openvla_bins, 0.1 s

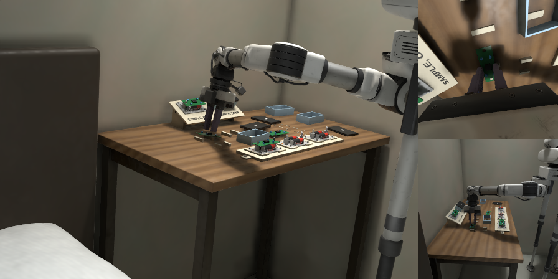R 4 -40 1808, -22 97 12, 70 24 -67, 22. Base. Camera 480, 9 -96 -27

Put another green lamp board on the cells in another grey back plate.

127 130 128 128 128 128 51 128 128 128
